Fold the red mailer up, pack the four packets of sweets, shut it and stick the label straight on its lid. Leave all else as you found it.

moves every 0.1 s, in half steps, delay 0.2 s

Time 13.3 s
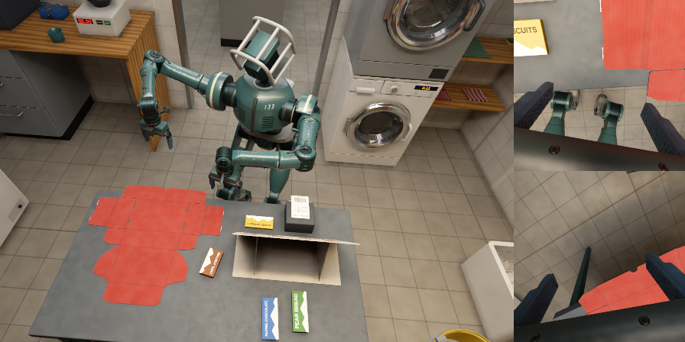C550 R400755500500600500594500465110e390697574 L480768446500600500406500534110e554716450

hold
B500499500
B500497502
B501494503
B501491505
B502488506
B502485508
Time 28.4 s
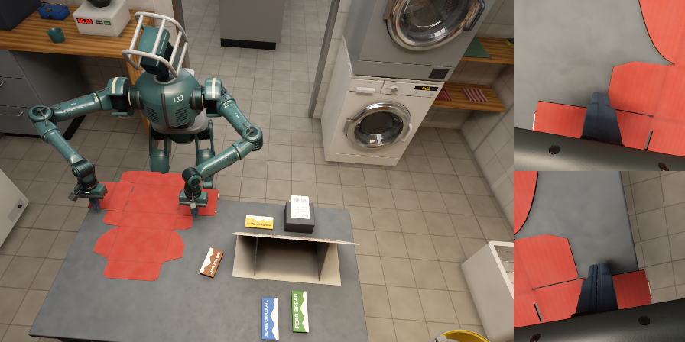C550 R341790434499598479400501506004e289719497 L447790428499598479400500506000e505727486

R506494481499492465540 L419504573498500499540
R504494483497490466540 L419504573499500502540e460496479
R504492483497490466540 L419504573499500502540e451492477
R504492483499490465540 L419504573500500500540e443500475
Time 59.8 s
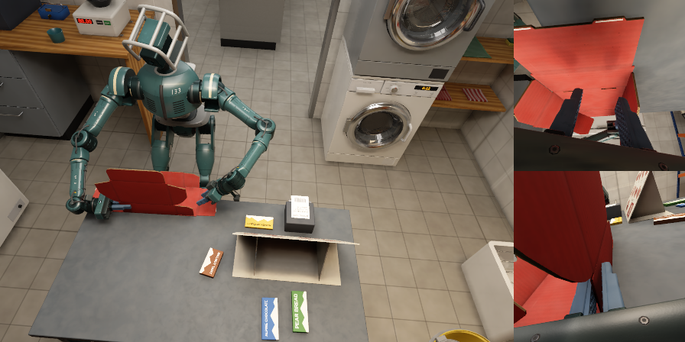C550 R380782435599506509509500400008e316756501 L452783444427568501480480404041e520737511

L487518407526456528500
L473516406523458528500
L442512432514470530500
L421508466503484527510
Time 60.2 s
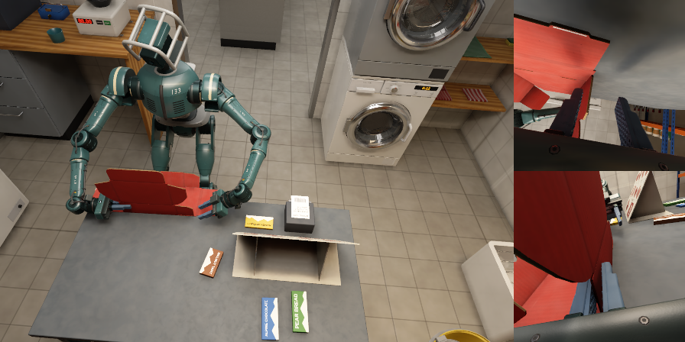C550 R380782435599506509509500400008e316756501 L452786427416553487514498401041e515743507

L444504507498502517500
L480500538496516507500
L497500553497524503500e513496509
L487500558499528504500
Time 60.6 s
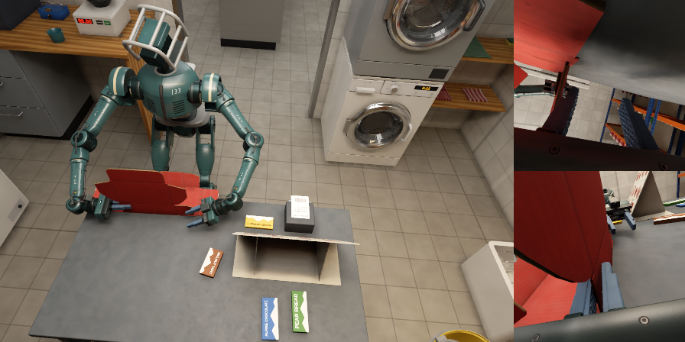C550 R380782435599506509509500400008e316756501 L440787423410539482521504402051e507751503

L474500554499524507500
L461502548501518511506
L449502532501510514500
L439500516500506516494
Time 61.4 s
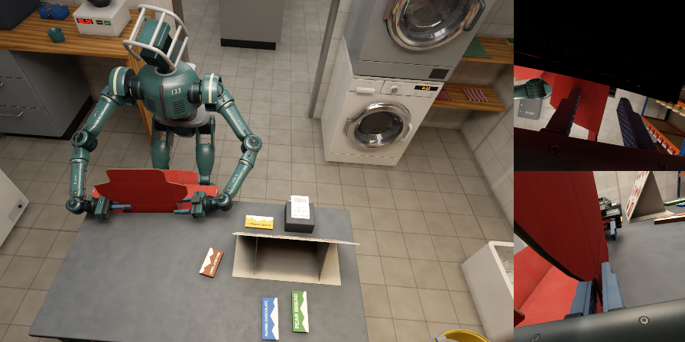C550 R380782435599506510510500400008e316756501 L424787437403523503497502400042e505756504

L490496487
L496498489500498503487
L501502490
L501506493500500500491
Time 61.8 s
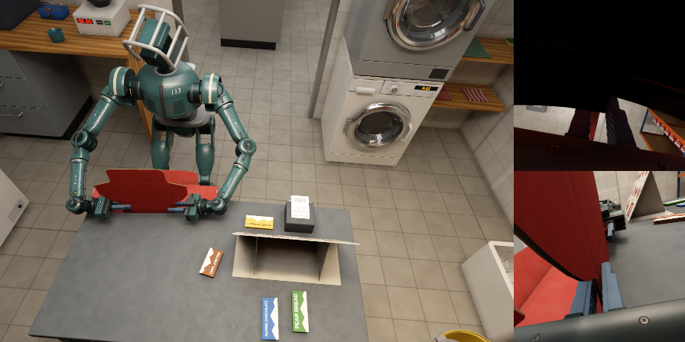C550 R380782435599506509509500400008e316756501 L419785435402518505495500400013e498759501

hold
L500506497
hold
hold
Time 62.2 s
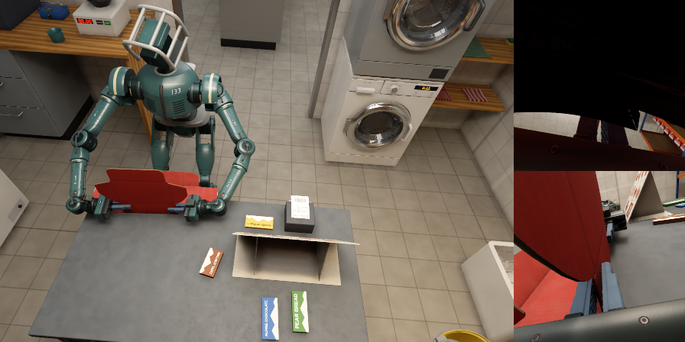C550 R380782435599506509509499400008e316756501 L419785434402517505495500400006e497759500

L500506497501498498510
L500506497501498498509
hold
L500502500
L502502501498500499507
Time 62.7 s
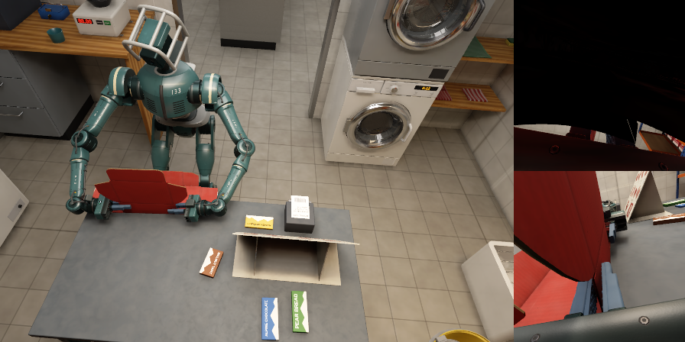C550 R380782435599506509509499400008e316756501 L419786434402517504496500400015e497759500

L504502501500500497500
L513502503502500494518
L527504505505500488500
L549506505506500484513
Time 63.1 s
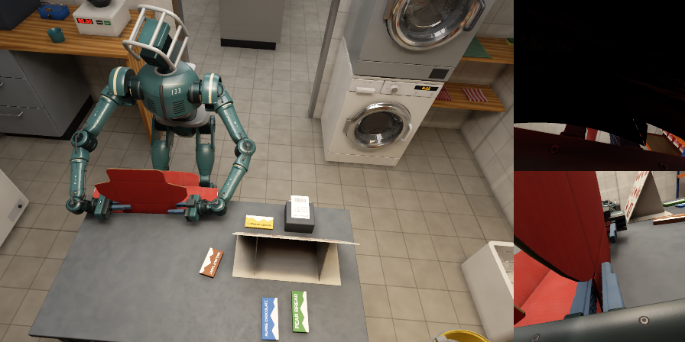C550 R380782435599506509509499400008e316756501 L420786434402519504496500400027e497759500

L567506502506500481500
L574504518500500482500
L569504551496502483500e573468547
L564502576495502485500
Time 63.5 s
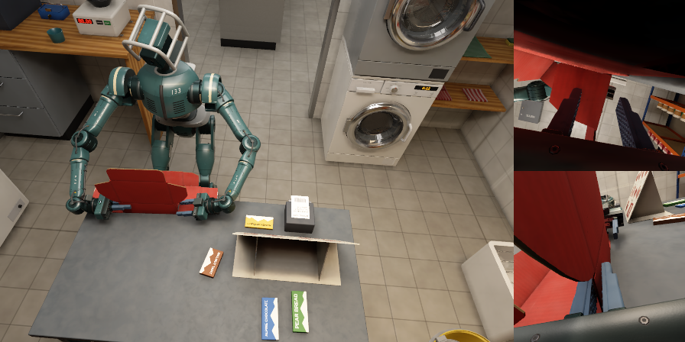C550 R380782435599506509509499400008e316756501 L431787435405530505496504400044e503755502

L562500582493500486500
L558502586495500488497
L552502590498502487500
L543502592501502490500
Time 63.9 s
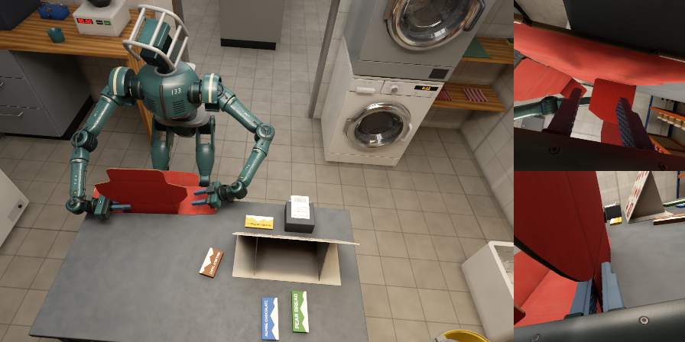C550 R380782435599506509509499400008e316756501 L445787451409541503497500400044e519748515

L530502597
L518500602501502498500
L508500602
L481500584500500506500
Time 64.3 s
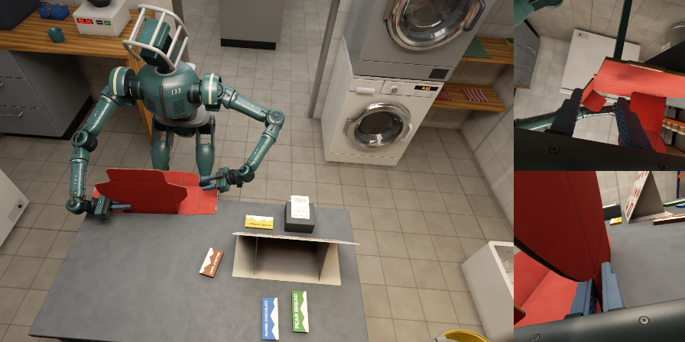C550 R380782435599506509509499400008e316756501 L453788472411546503496500400041e531741532

L442500556501500517500
L434500515501502517511
L464500472499502510500
L487496444489500504500e486516464
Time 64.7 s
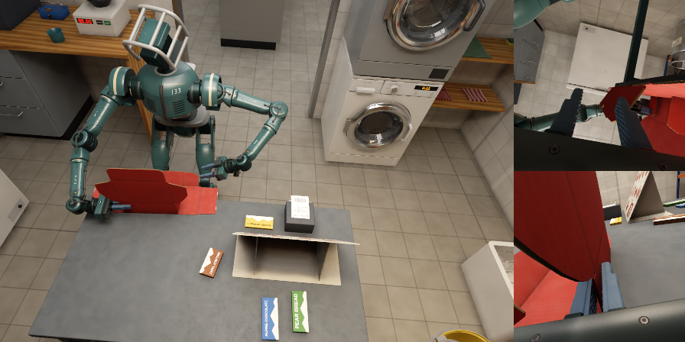C550 R380782435599506509509499400008e316756501 L445787487408540504496500400041e535737543

L488492440470500504500
L475490447462500507505
L463490457465500510500
L452490470475502513505
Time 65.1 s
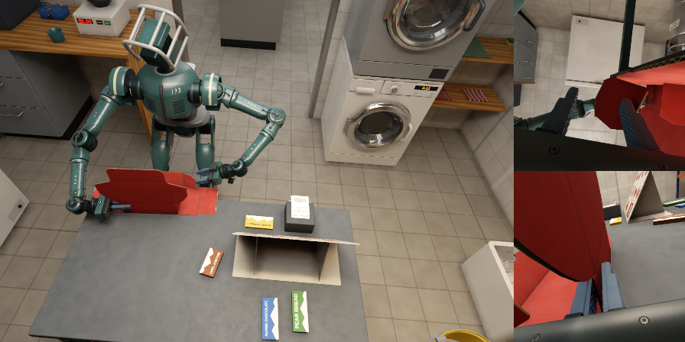C550 R380782435599506509509499400008e316755501 L441786477407537499495486401056e533741536

L442494485488504514500
L437498496503504515489
L438500505520504517500
L451502505532502515471
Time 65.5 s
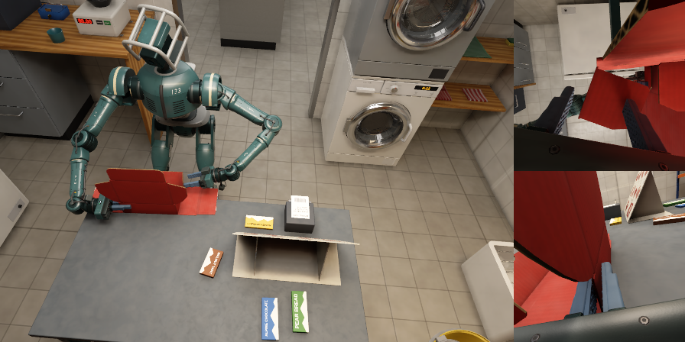C550 R380782435599506509509499400008e316755501 L430785471404528496495472404062e529747530

L467506501539502510500e479514472
L483504496533500505475
L492504493520500501500
L498504496508500499482
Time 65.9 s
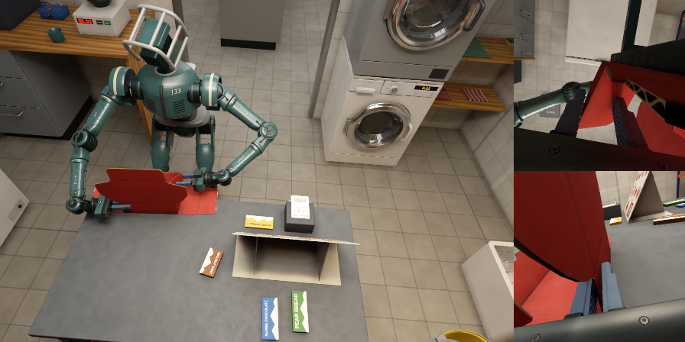C550 R380782435599506509509499400008e316755501 L421785472402518503496494400030e523753524

L500504494
L500504494501500498489
L501504496
hold
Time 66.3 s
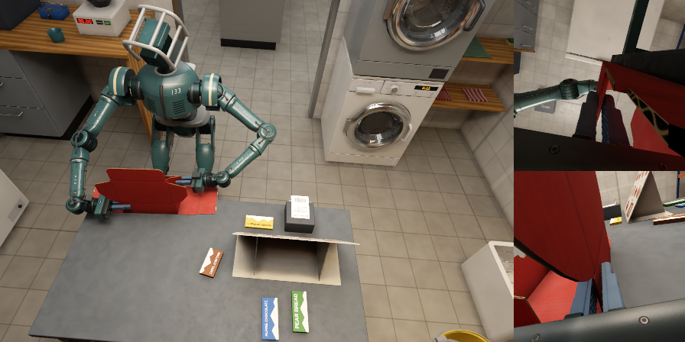C550 R380782435599506509509499400008e316756501 L421786471402518504496500400007e522753522

hold
hold
hold
L498504499500504500510
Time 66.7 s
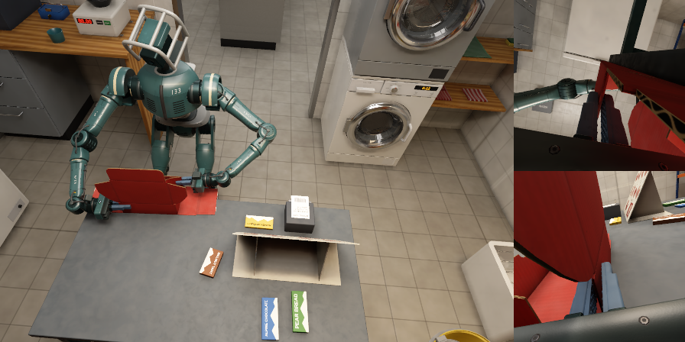C550 R380782435599506509509499400008e316756501 L421786471402518503497500400006e522753522

L498504499500504500509
hold
hold
L500502503498502499509
L503500508497500497500
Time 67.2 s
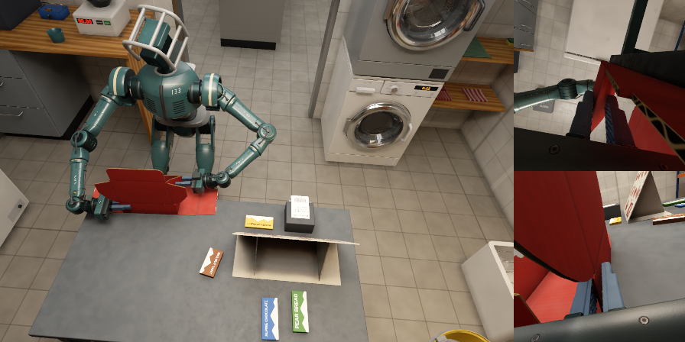C550 R380782435599506509509499400008e316756501 L421786471402518504496501400015e522754522

L514500512485500495524
L529500509465500491500
L547500503461498487516
L565498501472496484500
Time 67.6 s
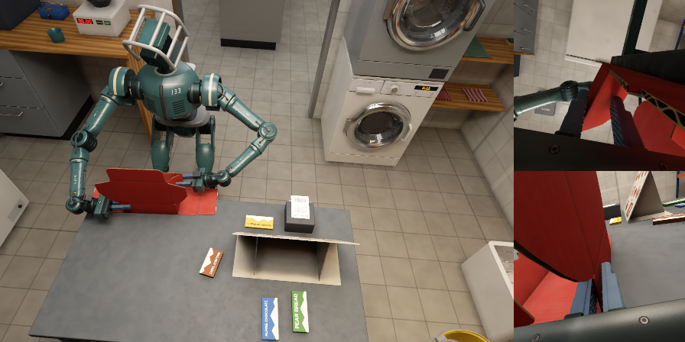C550 R380782435599506509509499400008e316756501 L422786472402520503496496400033e523753523

L567496505491490492515
L554496514508482512500
L540496521518476528500
L536496523521474534500
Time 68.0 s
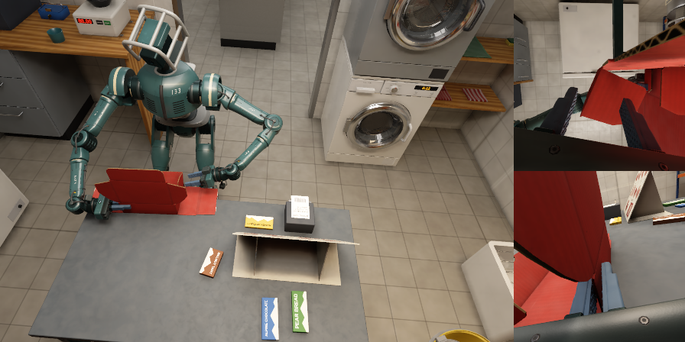C550 R380782435599506509509499400008e316756501 L434785473404529495498476403058e530746532

L537498521521474534500
L541504520518476531500
L544518525513482525500
L551540530
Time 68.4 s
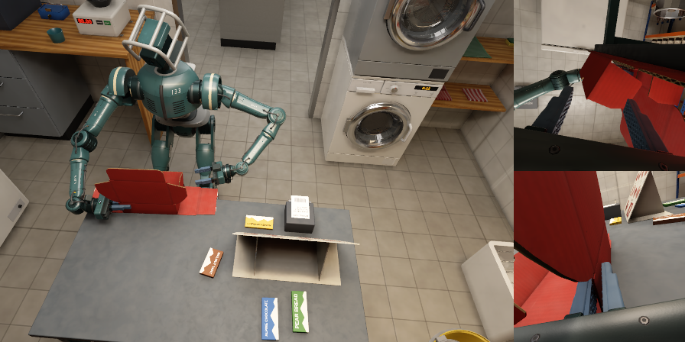C550 R380782435599506509509499400008e316756501 L443785478403509479520492402064e534744543

L548562528
L531576516500500500500e491528492
L515566507
L504534501
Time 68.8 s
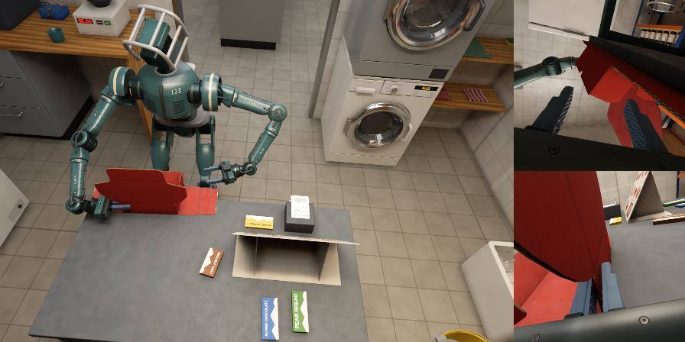C550 R380782435599506509509499400008e316756501 L453792484404500471529500404064e535744548

hold
hold
L501500498
L498500490500498500500
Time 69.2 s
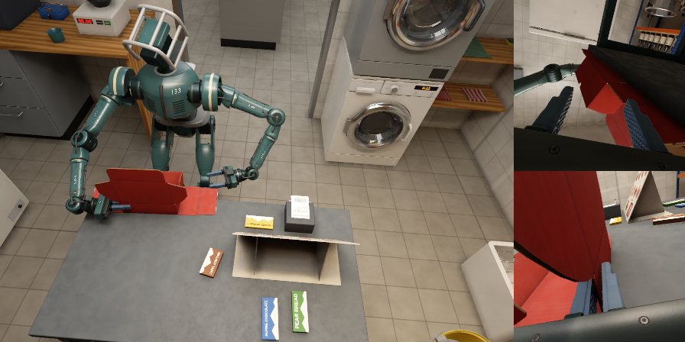C550 R380782435599506509509499400008e316755501 L455801485404500471529500404064e534748547

L487500475500494500500
L484498460500494500500
L491496452
L497484461495496493503
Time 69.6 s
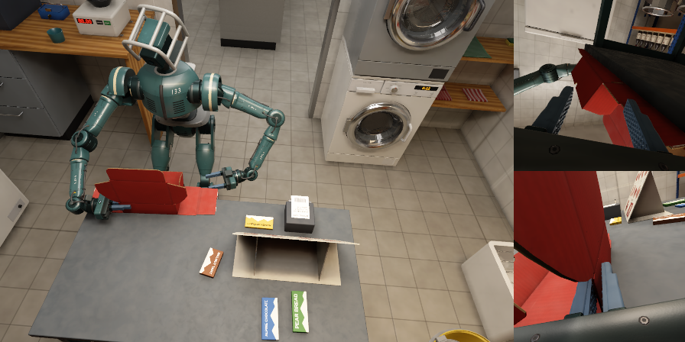C550 R380782435599506509509499400008e316755501 L453801482405500469531500405064e533749546

L497462482482496482500
L494444498471496472510
L485438503464498469500
L473442503461500472517
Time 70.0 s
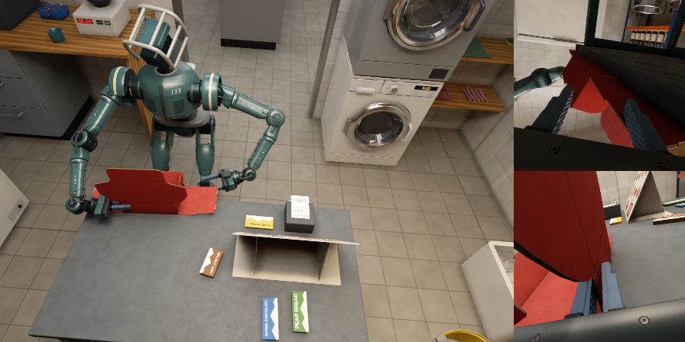C550 R380782435599506509509499400008e316755501 L452795476406505467533488406064e533749545

L463446503461506477500
L455454501462510486504
L449462495460510495500
L443472493461508503500
